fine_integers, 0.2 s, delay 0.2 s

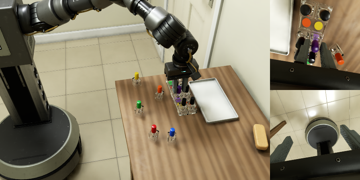R 501 0 185, 0 0 -100, 0 -100 0, 110. L 422 742 62, 0 2 -100, 2 -100 -2, 24. Camera 1128 455 789, -70 12 -70, 18 98 -2
50145,42,18455,31412,-19,-5,11000,42198,74196,6163,-31252,-290,33,2443

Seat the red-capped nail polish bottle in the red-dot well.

50147,61,18447,31414,-16,-5,11000,42200,74149,7780,-31255,-286,17,2043
